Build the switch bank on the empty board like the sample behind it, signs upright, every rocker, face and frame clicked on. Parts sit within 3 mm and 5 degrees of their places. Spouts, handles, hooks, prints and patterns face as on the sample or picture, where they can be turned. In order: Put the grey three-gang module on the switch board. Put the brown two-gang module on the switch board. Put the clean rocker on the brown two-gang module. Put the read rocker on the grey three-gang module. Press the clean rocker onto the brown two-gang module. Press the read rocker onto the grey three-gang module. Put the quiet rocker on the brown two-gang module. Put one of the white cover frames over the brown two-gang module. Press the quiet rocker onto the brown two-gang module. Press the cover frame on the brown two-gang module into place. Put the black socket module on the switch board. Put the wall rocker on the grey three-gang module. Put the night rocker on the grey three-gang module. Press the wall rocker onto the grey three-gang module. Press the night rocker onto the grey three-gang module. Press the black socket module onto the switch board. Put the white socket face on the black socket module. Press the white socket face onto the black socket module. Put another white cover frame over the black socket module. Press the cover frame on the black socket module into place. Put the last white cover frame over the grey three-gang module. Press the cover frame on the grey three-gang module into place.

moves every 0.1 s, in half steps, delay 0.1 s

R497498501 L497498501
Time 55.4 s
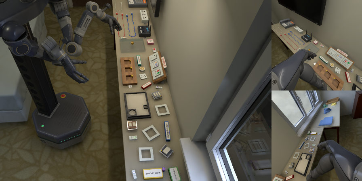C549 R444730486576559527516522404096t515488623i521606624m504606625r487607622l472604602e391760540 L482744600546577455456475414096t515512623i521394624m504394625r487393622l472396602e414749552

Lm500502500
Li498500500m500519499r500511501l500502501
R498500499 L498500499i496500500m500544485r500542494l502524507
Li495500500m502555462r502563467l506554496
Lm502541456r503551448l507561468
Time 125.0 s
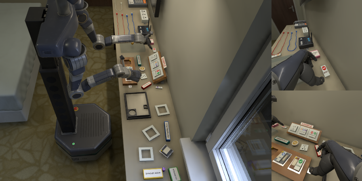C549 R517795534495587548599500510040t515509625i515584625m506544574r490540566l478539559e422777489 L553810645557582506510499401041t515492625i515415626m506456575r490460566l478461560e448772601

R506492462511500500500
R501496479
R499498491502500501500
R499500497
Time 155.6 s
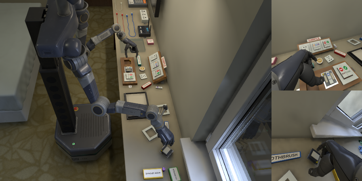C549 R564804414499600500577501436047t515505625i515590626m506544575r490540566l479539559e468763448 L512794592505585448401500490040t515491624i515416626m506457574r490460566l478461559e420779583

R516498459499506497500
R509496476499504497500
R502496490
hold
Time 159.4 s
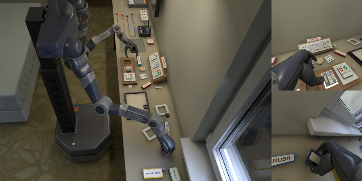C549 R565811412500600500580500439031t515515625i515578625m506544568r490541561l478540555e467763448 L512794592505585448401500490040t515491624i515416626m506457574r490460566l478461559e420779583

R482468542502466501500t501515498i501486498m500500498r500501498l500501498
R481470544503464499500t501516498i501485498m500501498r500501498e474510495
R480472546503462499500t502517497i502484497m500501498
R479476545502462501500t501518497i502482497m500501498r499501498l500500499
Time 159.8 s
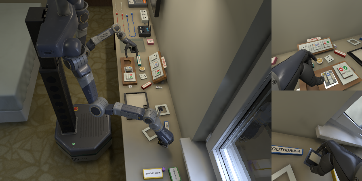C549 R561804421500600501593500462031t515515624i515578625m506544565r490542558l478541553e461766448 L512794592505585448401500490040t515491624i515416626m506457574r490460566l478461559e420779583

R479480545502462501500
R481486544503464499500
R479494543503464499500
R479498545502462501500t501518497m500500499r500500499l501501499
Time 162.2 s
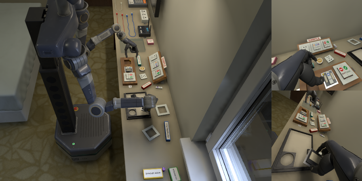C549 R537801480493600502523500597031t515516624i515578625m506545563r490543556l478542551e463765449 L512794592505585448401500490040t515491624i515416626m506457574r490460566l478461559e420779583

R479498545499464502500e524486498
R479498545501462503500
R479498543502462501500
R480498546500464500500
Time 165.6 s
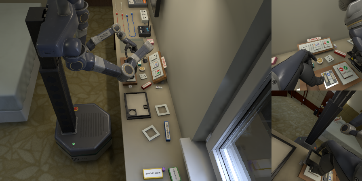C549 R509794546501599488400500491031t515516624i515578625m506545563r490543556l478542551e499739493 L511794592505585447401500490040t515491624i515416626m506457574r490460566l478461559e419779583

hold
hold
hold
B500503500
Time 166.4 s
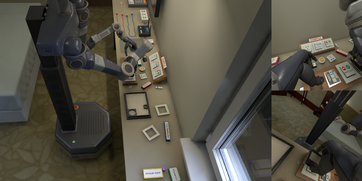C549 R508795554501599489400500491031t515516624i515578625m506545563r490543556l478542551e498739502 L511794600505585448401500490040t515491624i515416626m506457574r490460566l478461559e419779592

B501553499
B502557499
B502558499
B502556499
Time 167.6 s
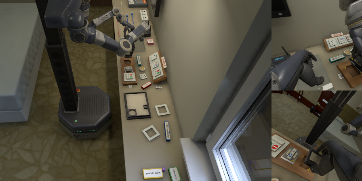C549 R505795601501599488400500492031t514516624i515578625m506545563r490543556l478542551e494739548 L508794647505585448400500490040t515491624i515416626m506457574r490460566l478461559e415779639

hold
hold
hold
hold
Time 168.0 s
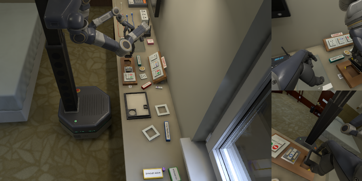C549 R505795602501599488400500492031t514516624i515578625m506545563r490543556l478542551e494739548 L508794648505585447400500490040t515491624i515416626m506457574r490460566l478461559e416779639

R498498495
hold
Lt500501500i500499500
R498508499 L495502509
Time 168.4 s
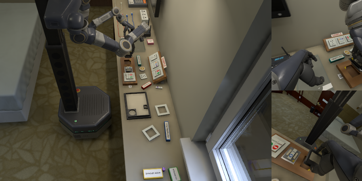C549 R505794601501599488400500492031t514516624i515578625m506545563r490543556l478542551e494739548 L508794648505585447400500490040t515491624i515415626m506457574r490460566l478461559e416779639

R498522499 L490506522500498500500i500499500
R496542499 L481516544500496500500
R494556498501498498500 L473524567500494500500
R494554498 L467528586500492500500
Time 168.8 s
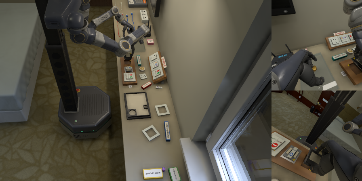C549 R504803601501599488400500491031t514516624i515578625m506545563r490543556l478542551e492742550 L504797657506585447401500487041t515492624i515415626m506457574r490460566l478461559e416779639

R496538499t503518497 L464530595503492499500
R498520499 L461530597503492499500
L461528597500492500500
L467526588500492500500
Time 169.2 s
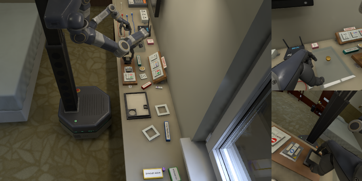C549 R504809601501599488400500491031t516516624i515578625m506545563r490543556l478542551e491744551 L497804679510585448402500481041t515492624i515415626m506457574r490460566l478461559e420779643

L472526575502492501500
L478522552
L487514529502498501500
L493508512
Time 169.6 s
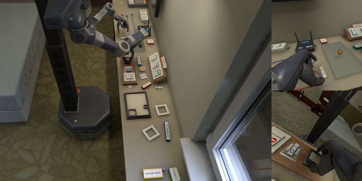C549 R504809601501599489400500491031t516516624i515578625m506545563r490543556l478542551e491744551 L492809691512585449403500477041t515492624i515415626m506457574r490460566l478461559e423778648

hold
hold
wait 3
Rt500518497
hold
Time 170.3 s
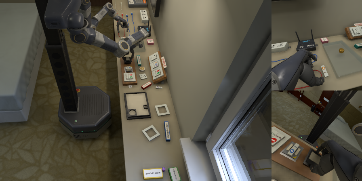C549 R504809601501599489400500491031t516516624i515578625m506545563r490543556l478542551e491744551 L492810692512585449403500477041t515492624i515415626m506457574r490460566l478461559e423778648

L499496497
hold
hold
hold
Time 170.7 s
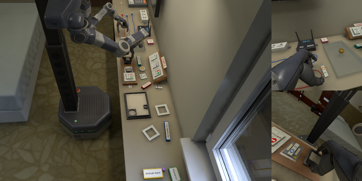C549 R504809601501599489400500491031t515516624i515578625m506545563r490543556l478542551e491744551 L492810692512585449403500477041t515492624i515415626m506457574r490460566l478461559e423778648

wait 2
R498506499496498500500 L498510493
R498514499491496501500 L499522487500498500500
R497514501494498500500 L501534479
R498510499 L503542475
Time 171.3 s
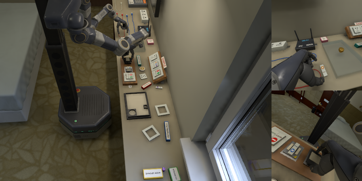C549 R504811602501599484401499489031t515516624i515578625m506545563r490543556l478542551e491743555 L492814690512585449403500477041t515492624i515415626m506457574r490460566l478461559e422778646

R498506499 L503540475
R496506500 L501530479
R496504499503500499500 L501518487
R497504497506500500500 L501510492t500495500i500503500
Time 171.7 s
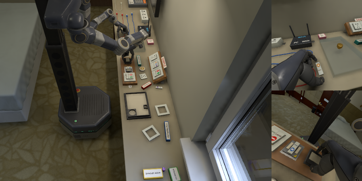C549 R504813602501599485401500490031t515515624i515577625m506545563r490543556l478542551e490743555 L493821686512585449403500477041t515492624i515415626m506457574r490460566l478461559e420779643

R498506495510500502500 L500504494t500488500i500511500
R498508493515500501500 L498502495i500511500
R499510491515500501500 Lt500496500i500503500
R498510493510500502500 Lt500491499i501509499m500500497r500499498l501499499
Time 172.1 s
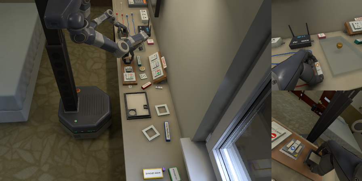C549 R504815601501600494401500490031t515515624i515577625m506545563r490543556l478542551e490746550 L493822685512585450403500476030t516484624i515421626m506457574r490460566l478461559e420779643

R499508497 Lt500485497i501515497r500500497l501500497
R498504499 Lt500484497i501516497m500500497l501500497
Lt500482497i501518497m500500497r500500497l501500497
Lm500500497r500500497
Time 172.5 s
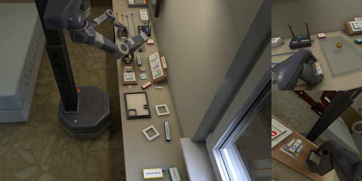C549 R504815601500600496401500490031t515515624i515577625m506545563r490543556l478542551e490746550 L493822685512585449403500477028t516483624i515423625m506457571r490460562l479461556e420779643

Lm500500497l500500498
Lm500500497r500500497l500500498
hold
Lm500500497r500499497l500499498
Rt500514498i502487498
Rt500505500i501495500 Lm500500497
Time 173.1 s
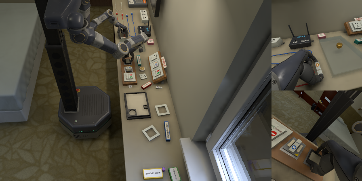C549 R504815601500600496401500490031t515515624i515577625m506545563r490543556l478542551e490746550 L493822685512585449403500477028t516483624i515423625m506456565r491459557l479460552e420779643

Rt500499500i500501500 Lm500499498r499499499l500499499
Rt500498500i500502500
Rt500497500i500503500
R499504497t500496500i500504500 Lm500499499r500499499l500499499
Rt500494500i500507500m500499505r500499502l501498502
Rt499493500m500500506r500498506l501497503
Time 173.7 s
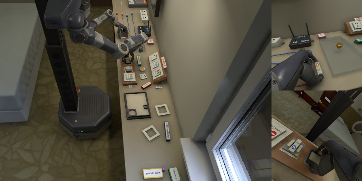C549 R504815601500600496401500490036t516512624i515582625m506545564r490543557l479541551e490746550 L493822685512585449403500477028t516482624i515423625m506455563r490458556l478458551e420779643

R499504497i500503500m500500506r500499504l500499504
Rt499494500m500500506l500499503
Ri500499500m500499505r500500502
Rt499495500m500499504l500500502
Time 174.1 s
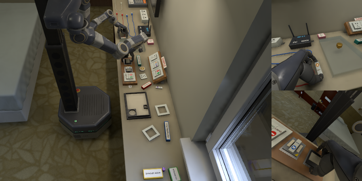C549 R504815601500600496401500490041t515509624i515586625m506544572r490541561l478539555e490746549 L493822685512585449403500477028t516482624i515423625m506455562r490458556l478458551e420779643

Rr500500502l500500502
Rt499496500i500499500r500500502
Rt499499500i500498500r500499504l501500503
R501502498t500506500i500493500m500500499r500499502l501500501
R501496498t500510500i500491500m500500497r500500498l501501499
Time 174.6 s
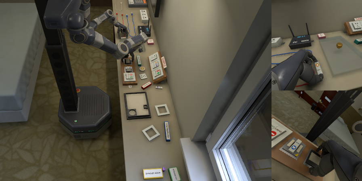C549 R504815601500600496401500490041t515508624i515584625m506543574r490540566l479539559e490746549 L493822685512585449403500477028t516482624i515423625m506455562r490458556l478458551e420779643

R499484497t501511500i501490500
R499466497t500503500i500499500m500500497r500500497l501500497e509488486
R498454495500504500500t500499500l500500499
R496448488500514500500i500504500m500500501r500500501l500500501
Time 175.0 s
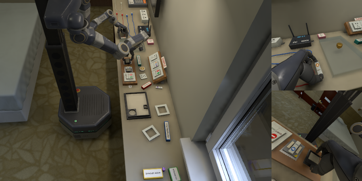C549 R504809600500600496400500491031t515515625i515578625m506544570r490540562l479540556e491745547 L493822685512585449403500477028t516483624i515423625m506455562r490458556l478458551e420779643

R496446483502522501500t500493500i500507500m500500503r500500502l500500502
R494450476502530501500i500507500l500499502
R494452472500534500500m500500502r500500502l500500502
R494454472500536500500r500500502 L498496499
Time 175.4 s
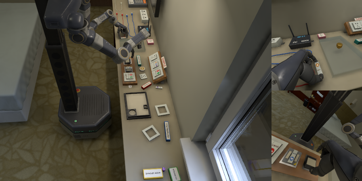C549 R503798596500600497401500512041t515509625i515585626m506543573r490540564l478539558e490747535 L493822685512585449403500477028t516483624i515423625m506455562r490458556l478458551e420779643

R494460472500538500500m500500501l500500501e493502440 L497488497
R494472470500538500500e494496438 L501472487
R496482471500538500500e484506445 L502458473
R496490471499538502500e473518453 L505450453500502500500
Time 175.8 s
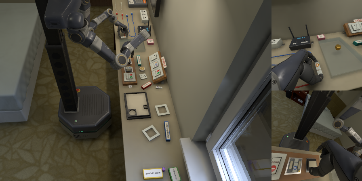C549 R502792590499600497408501540042t515508625i515586625m506543574r490540566l478539559e488749522 L494816682512585450403500476028t515483624i515423625m506455562r490458556l478458551e419779641

R496496471500538500500l501500500e468522456 L507448432
R498500471500538500500 L511452414500504500500
R500500472500536500500 L512460402
R502498471500536500500 L514470394498504499500
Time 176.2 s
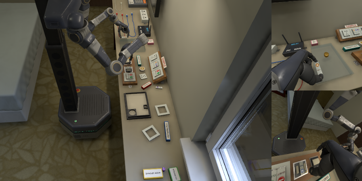C549 R502791584498600497424500565042t515508625i515586625m506543574r490540566l479539559e480754513 L496806664511586449402500479028t515483624i515423625m506455562r490458556l478458551e412778633

R504500472501538498500 L515482392499506497500
R504500474501538498500 L513492392
R505500474500538500500 L514496390500504500500e462488471
R506498472500536500500 L514498390500504500500
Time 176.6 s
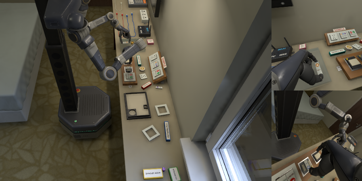C549 R504791578498600498446500584042t515508625i515586625m506543574r490540566l479539559e470759506 L499804640509585449402500482028t515483624i515423625m506455562r490458556l478458551e403775625

R508498473500536500500 L513500392500504500500
R512500475500538500500 L514500390498506499500
R514500475500538500500e465512485 L514500390
R516500476500536500500 L513500392500504500500
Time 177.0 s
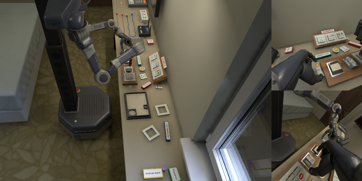C549 R506791572498600499472500596042t515508625i515586625m506543574r490540566l479539559e461763503 L503804616507585448401500486028t515483624i515423625m506455562r490458556l478458551e397774625

R516500476499536497500 L512500394500504500500
R520498475499538497500 L514504401501504498500
R522498476500538500500e468520511 L512508411499504497500e524510522
R524500475500538500500e472518513 L509510426498504499500e526510521
